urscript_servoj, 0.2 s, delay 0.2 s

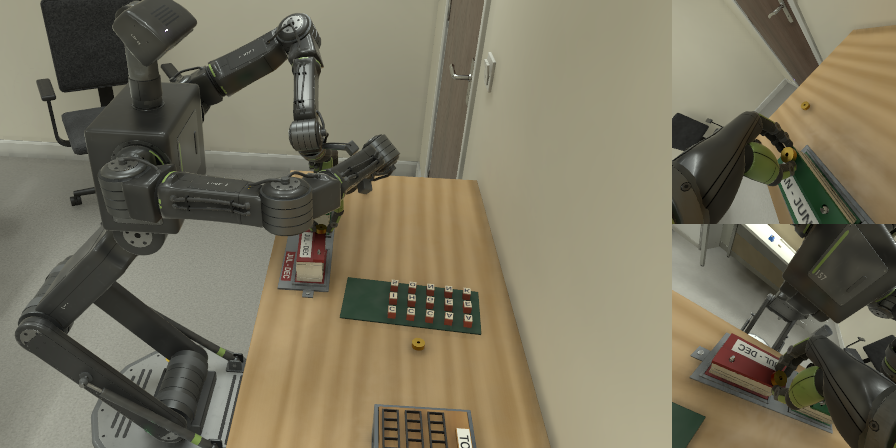R joints 94 16 -94 75 133 -105 -111, 401 -53 93, -7 0 -100, -99 9 7, 19, tips 15 29 125, 24 63 126, 6 62 125, -10 40 66, -21 39 59. L joints 121 14 -120 113 99 -101 163, 401 136 94, 2 8 -100, -24 -97 -8, 19, tips 15 -29 125, 24 -63 126, 7 -64 126, -10 -40 66, -22 -39 59. Torso joints 359. Base. Camera 469 -1238 880, -2 84 -55, 100 5 3
servoj([1.6472, 0.2826, -1.6437, 1.3141, 2.3128, -1.8384, -1.9380]) # right
rq_move(204) # right
set_thumb([0.015, 0.029, 0.125]) # right
set_index([0.024, 0.063, 0.126]) # right
set_middle([0.006, 0.062, 0.125]) # right
set_ring([-0.010, 0.040, 0.066]) # right
set_little([-0.021, 0.039, 0.059]) # right
servoj([2.1069, 0.2454, -2.0927, 1.9687, 1.7355, -1.7570, 2.8466]) # left
rq_move(203) # left
set_thumb([0.015, -0.029, 0.125]) # left
set_index([0.024, -0.063, 0.126]) # left
set_middle([0.007, -0.064, 0.126]) # left
set_ring([-0.010, -0.040, 0.066]) # left
set_little([-0.022, -0.039, 0.059]) # left
set_torso([0.359])
set_base([0.000, 0.000, 0.0000])

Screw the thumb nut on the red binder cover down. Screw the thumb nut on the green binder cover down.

servoj([1.6617, 0.4732, -1.6601, 1.4837, 2.3737, -1.5026, -1.5469]) # right
rq_move(247) # right
set_thumb([0.017, 0.046, 0.118]) # right
set_index([0.022, 0.059, 0.122]) # right
set_middle([0.006, 0.058, 0.121]) # right
set_ring([-0.010, 0.040, 0.063]) # right
set_little([-0.021, 0.039, 0.057]) # right
servoj([2.1674, 0.3706, -2.1094, 2.2168, 1.4257, -1.5965, 2.5160]) # left
rq_move(250) # left
set_thumb([0.017, -0.049, 0.118]) # left
set_index([0.023, -0.055, 0.123]) # left
set_middle([0.006, -0.056, 0.122]) # left
set_ring([-0.010, -0.040, 0.063]) # left
set_little([-0.021, -0.040, 0.057]) # left
set_torso([0.358])
set_base([0.000, 0.000, -0.0001])
